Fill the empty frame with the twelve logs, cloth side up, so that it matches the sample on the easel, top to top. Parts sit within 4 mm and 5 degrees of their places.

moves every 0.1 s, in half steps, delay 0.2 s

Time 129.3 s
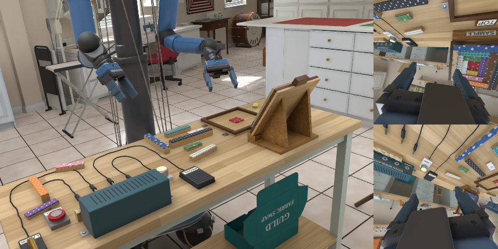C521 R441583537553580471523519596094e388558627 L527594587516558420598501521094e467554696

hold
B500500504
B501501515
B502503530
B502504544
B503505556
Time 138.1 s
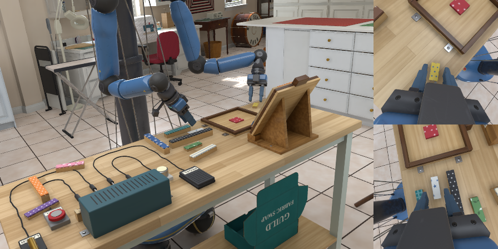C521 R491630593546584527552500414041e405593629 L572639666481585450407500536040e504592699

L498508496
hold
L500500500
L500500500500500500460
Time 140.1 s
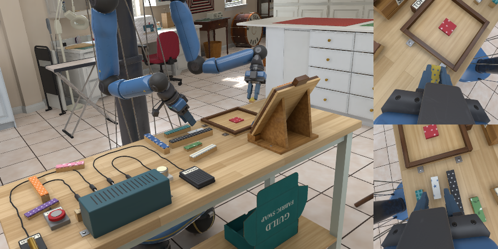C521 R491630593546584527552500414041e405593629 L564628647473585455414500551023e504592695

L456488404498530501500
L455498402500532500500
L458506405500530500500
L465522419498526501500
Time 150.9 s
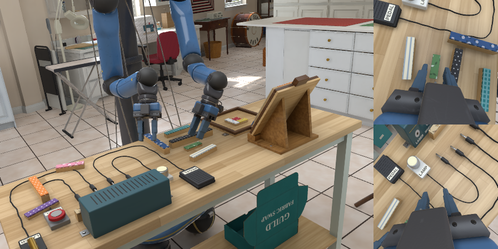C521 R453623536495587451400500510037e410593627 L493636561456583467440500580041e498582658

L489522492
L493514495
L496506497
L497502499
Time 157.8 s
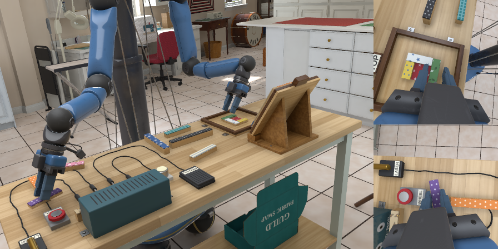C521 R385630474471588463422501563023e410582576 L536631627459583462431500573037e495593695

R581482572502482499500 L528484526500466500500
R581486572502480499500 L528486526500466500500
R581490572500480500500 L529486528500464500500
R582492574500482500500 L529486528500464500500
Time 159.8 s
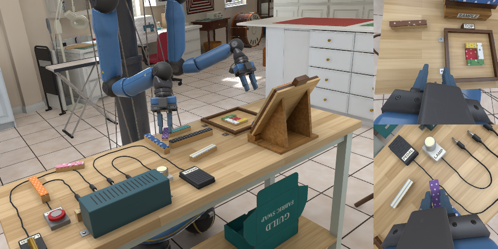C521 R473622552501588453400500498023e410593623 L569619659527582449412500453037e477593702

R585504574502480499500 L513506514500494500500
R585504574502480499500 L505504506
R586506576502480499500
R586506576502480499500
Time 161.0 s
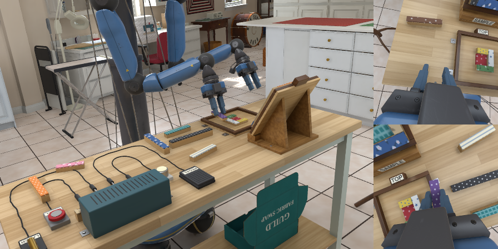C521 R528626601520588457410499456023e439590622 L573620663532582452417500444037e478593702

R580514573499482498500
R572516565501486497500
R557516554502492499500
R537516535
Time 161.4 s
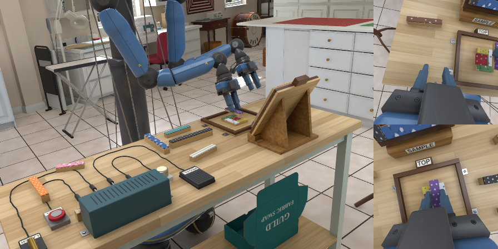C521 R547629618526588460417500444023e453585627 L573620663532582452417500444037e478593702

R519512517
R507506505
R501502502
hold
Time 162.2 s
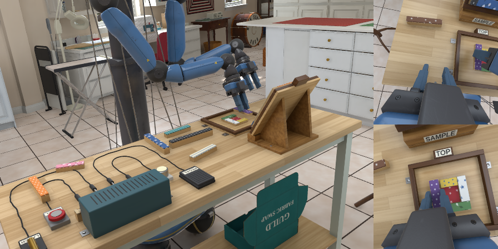C521 R553632623527588461418500443023e459582629 L573620663532582452417500444037e478593702

R499526498
R499524498
R496518497
R494508496
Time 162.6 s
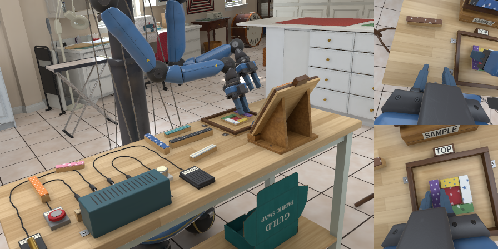C521 R553637623527588462418500442023e458582629 L573620663532582452417500444037e478593702

R494504496
R496504497500500500514
hold
hold
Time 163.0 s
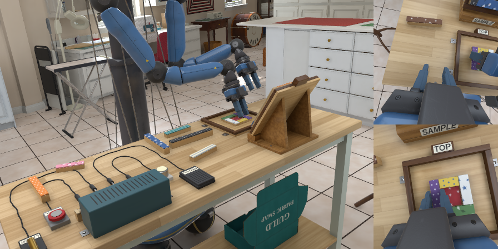C521 R552639622527588462418500442023e457582629 L573620663532582452417500444037e478593702

hold
hold
hold
hold
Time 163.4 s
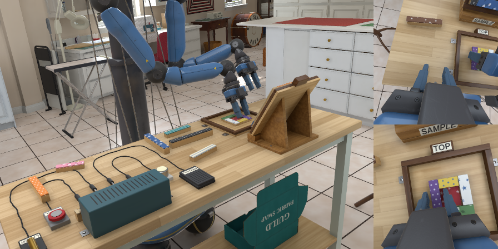C521 R551639622527588462418500442037e457583629 L572620663532582452417500444037e478593702

hold
R501484502
R496470497500500500504
R474462484500506500500
R447462468499512498500
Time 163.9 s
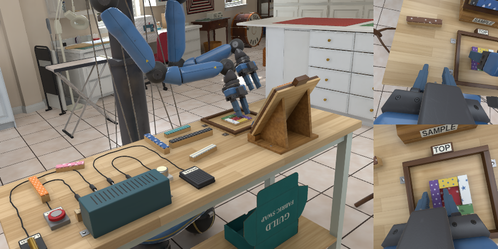C521 R551636622527588462419500442037e457583629 L573620663532582452417500444037e478593702

R425468454499522498500
R409476446497532499500
R404482444498536501500
R404486444498536501500
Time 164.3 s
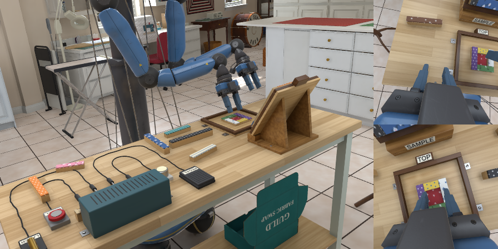C521 R536629613522588457410501455041e445588625 L572620663532582452417500444037e478593702

R405490442498538501500
R403492442497538499500
R402492445496538500500
R402492445496536502500
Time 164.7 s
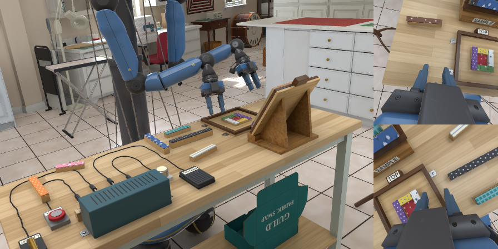C521 R513626600508587452401501485041e432592622 L573620663532582452417500444037e478593702

R402494445498536501500
R401496443498538501500
R402496445496538502500
R405496446496536502500
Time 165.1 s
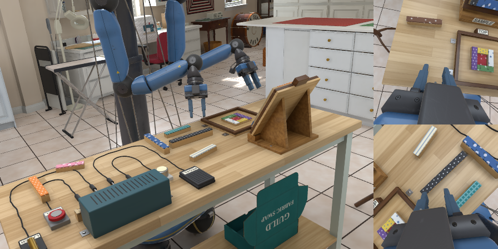C521 R494625589496587451400501509041e418594620 L573620663532582452417500444037e478593702

R403496447498536501500
R403496447498536501500
R403498447496538502500
R403498447497538504500
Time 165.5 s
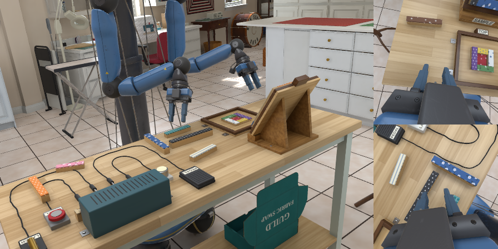C521 R470624576481586453408501539041e407593622 L573620663532582452417500444037e478593702

R403498447497536504500
R404498449496536502500
R404500449496536502500
R404500449498536501500
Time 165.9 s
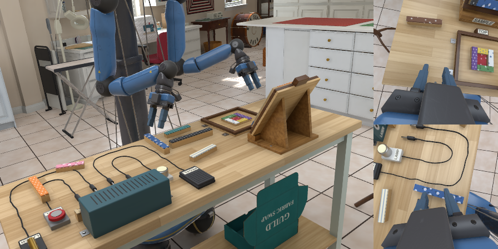C521 R451624566469585458420500560041e401592627 L573620663532582452417500444037e478593702

R404500449499536503500
R404502449497536504500
R404504449497536504500
R404502449499536503500
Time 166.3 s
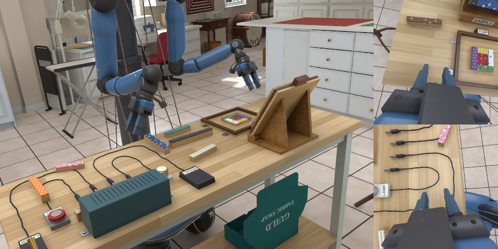C521 R430624556458585468440500580041e403592633 L572620663532582452417500444037e478593702

R406504448499536503500
R407506450497536504500
R405506450497536504500
R405508450499534503500
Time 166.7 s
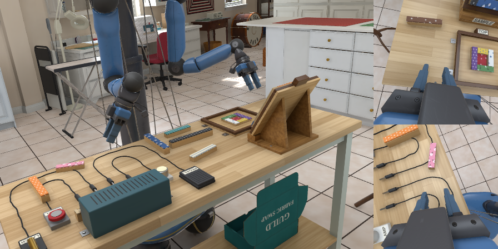C521 R406625544449584482467500594041e411593630 L573620663532582452417500444037e478593702

R416510456499526503500
R431512462498516501500
R453512476
R473510486
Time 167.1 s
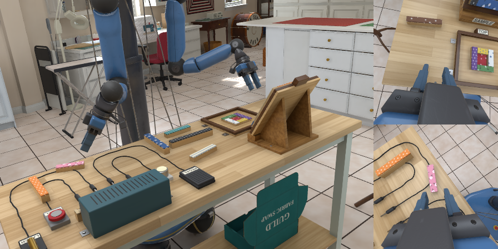C521 R389628536446584491484500599041e415594620 L572620663532582452417500444037e478593702

hold
hold
hold
R499500498
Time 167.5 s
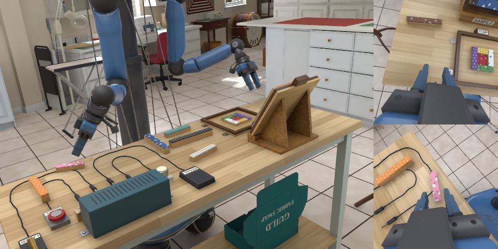C521 R387628535446583490483500599041e415594619 L573620663532582452417500444037e478593702

R497502499
R485514496
R471528494501498502500
R464534491
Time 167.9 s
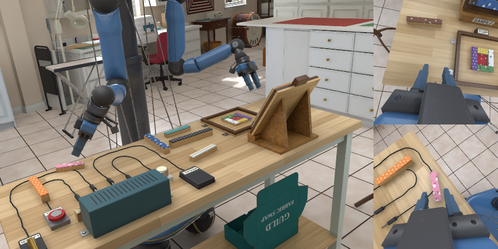C521 R385631534445583490483500599041e415594619 L573620663532582452417500444037e478593702

R465532492498496501500
R472526493
R480522496
R490514498
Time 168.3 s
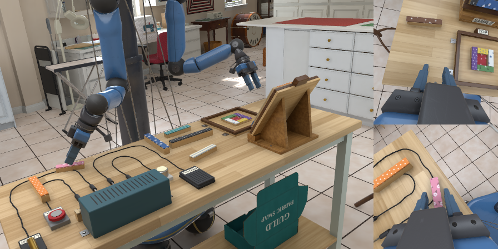C521 R378637533445583489481500598041e415594619 L572620663532582452417500444037e478593702

R496508500
hold
hold
R500500500500500500460
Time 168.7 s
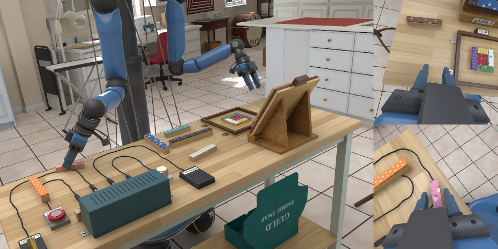C521 R377639532445583489481501598041e415594619 L573620663532582452417500444037e478593702

hold
hold
hold
hold
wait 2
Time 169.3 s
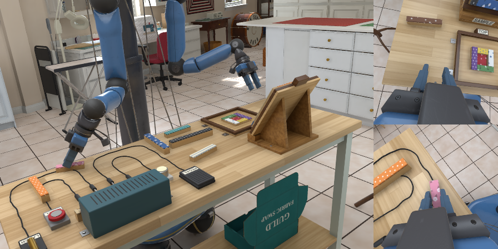C521 R377639532445583489481501598023e415594619 L573620663532582452417500444037e478593702

hold
R500482500
R503464501
R519448502500496500500
R540440505502488499500
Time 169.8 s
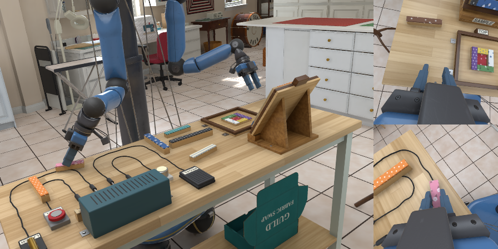C521 R378634533445583489481501598023e415594619 L572620663532582452417500444037e478593702

R554448507503476501500
R562464508501468502500
R562474510500464500500
R563482512499462498500
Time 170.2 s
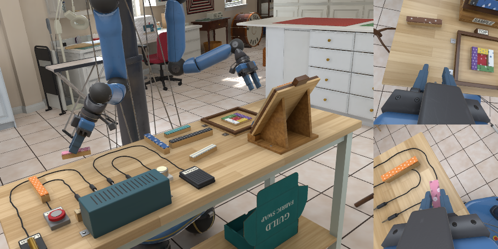C521 R388625534447583481465500594023e415594623 L573620663532582452417500444037e478593702

R563486512499462498500
R565488511500462500500
R565488511500464500500
R564490513500464500500
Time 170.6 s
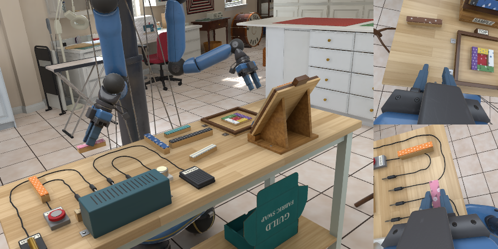C521 R403621536455583466440500580023e412593631 L572620663532582452417500444037e478593702

R564492513502462499500
R564494513502462499500
R565494515499464498500
R566494517499462498500
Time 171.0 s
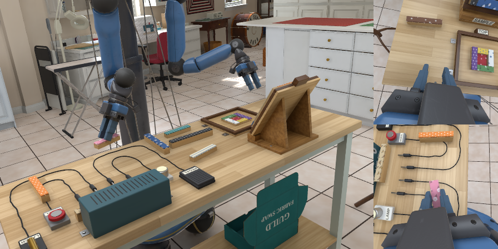C521 R419619539468583454418500557023e408592636 L573620663532582452417500444037e478593702

R566494517500462500500
R567496519500462500500
R567498519502462499500
R565498520502464499500
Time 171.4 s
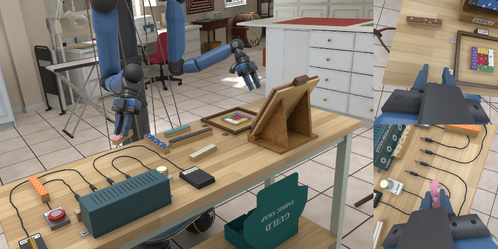C521 R432618543480583447406500535023e403591639 L573620663532582452417500444037e478593702

R565496520500464500500
R566496521499462498500
R567498523501462497500
R567500523502462499500
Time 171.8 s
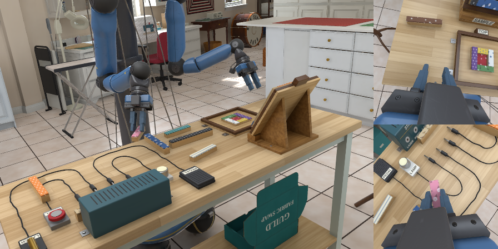C521 R448617548498583444400500503023e399590638 L573620663532582452417500444037e478593702

R565498524500462500500
R565498524500462500500
R565500524500462500500
R564500527500464500500
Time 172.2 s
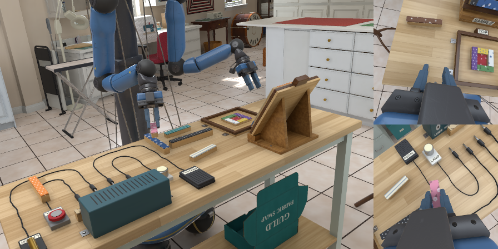C521 R463617553514583446403499475023e397590636 L573620663532582452417500444037e478593702

R565500529502464499500
R565500529502462499500
R563500529499462498500
R563500529499462498500
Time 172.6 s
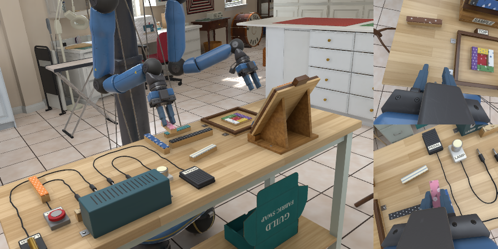C521 R475617558526583451412500452023e398591632 L573620663532582452417500444037e478593702

R563500529502462499500
R563502529502462499500
R562502532500462500500
R560502533500464500500
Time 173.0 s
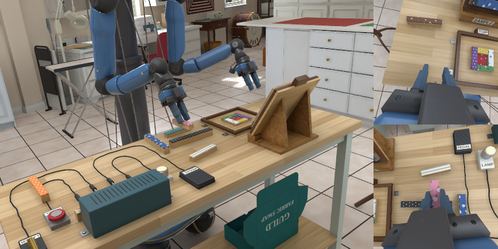C521 R489618565540583461430500429023e402592628 L572620663532582452417500444037e478593702

R560502533502464499500
R560502533502462499500
R559502536500462500500
R559502536500462500500
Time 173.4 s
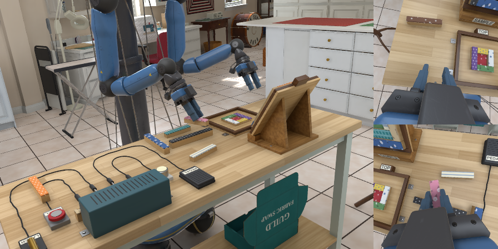C521 R503618572549583474453500412023e407593624 L573620663532582452417500444037e478593702

R558502537500462500500
R558504537500464500500
R558504537502464499500
R556504537502462499500
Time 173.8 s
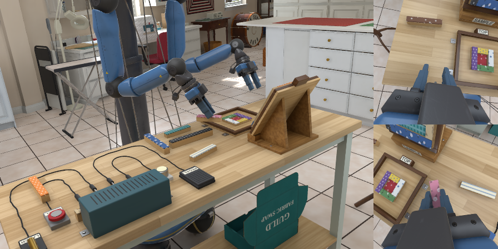C521 R516619580554583488479500402023e415594620 L573620663532582452417500444037e478593702

R555504536500462500500
R556504537500462500500
R554504538502462499500
R549504536502466499500
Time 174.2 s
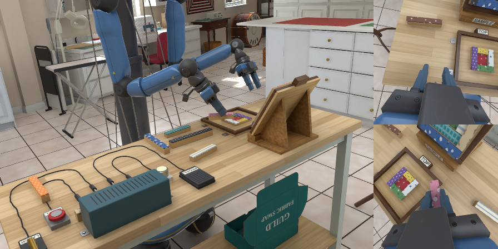C521 R530621589555583507512500401023e426593615 L573620663532582452417500444037e478593702

R531502523500480500500
hold
hold
R497498499499500498500
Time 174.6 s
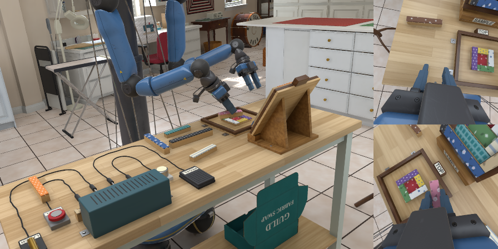C521 R536621593553583514524500403023e432592613 L573620663532582452417500444037e478593702

hold
hold
R523504516500484500500
R545508534500468500500
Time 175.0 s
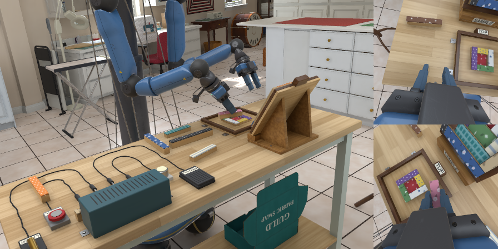C521 R536621593554583514524500403023e432592613 L572620663532582452417500444037e478593702

R553510541500462500500
R551512542500464500500
R551516542500470500500
R549520541500478500500
